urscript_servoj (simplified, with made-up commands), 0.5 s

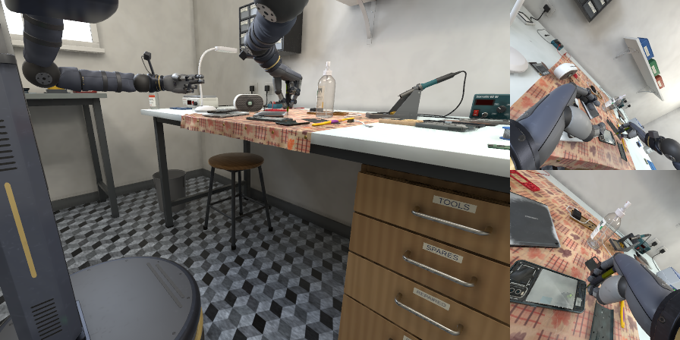R joints 47 34 -71 97 11 -69 74, 597 -132 817, 18 0 -98, 98 -10 17, 3, tips 15 38 124, 24 57 125, 5 55 124, -10 42 57, -22 41 51. L joints -17 27 6 103 121 -36 -3, 470 230 905, 29 -96 0, -96 -29 0, 35, tips 15 -22 124, 24 -72 125, 6 -72 125, -10 -40 66, -22 -39 59. Torso joints 702. Base. Camera -68 -724 856, 63 72 -29, 75 -66 0
right: servoj([0.8286, 0.5884, -1.2408, 1.6978, 0.1872, -1.2009, 1.2981])
right: rq_move(248)
right: set_thumb([0.015, 0.038, 0.124])
right: set_index([0.024, 0.057, 0.125])
right: set_middle([0.005, 0.055, 0.124])
right: set_ring([-0.010, 0.042, 0.057])
right: set_little([-0.022, 0.041, 0.051])
left: servoj([-0.2902, 0.4798, 0.1134, 1.8029, 2.1102, -0.6241, -0.0591])
left: rq_move(162)
left: set_thumb([0.015, -0.022, 0.124])
left: set_index([0.024, -0.072, 0.125])
left: set_middle([0.006, -0.072, 0.125])
left: set_ring([-0.010, -0.040, 0.066])
left: set_little([-0.022, -0.039, 0.059])
set_torso([0.702])
set_base([0.000, 0.000, 0.0000])

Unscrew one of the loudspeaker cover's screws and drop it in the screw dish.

right: servoj([0.9127, 0.7219, -1.3465, 1.6608, 0.4518, -0.7773, 0.9219])
right: rq_move(255)
right: set_thumb([0.017, 0.056, 0.117])
right: set_index([0.022, 0.049, 0.122])
right: set_middle([0.005, 0.050, 0.121])
right: set_ring([-0.011, 0.043, 0.056])
right: set_little([-0.021, 0.042, 0.051])
left: servoj([-0.2858, 0.4814, 0.1098, 1.8000, 2.1081, -0.6217, -0.0560])
left: rq_move(163)
left: set_thumb([0.016, -0.022, 0.124])
left: set_index([0.024, -0.071, 0.125])
left: set_little([-0.021, -0.039, 0.059])
set_base([0.000, 0.000, 0.0003])
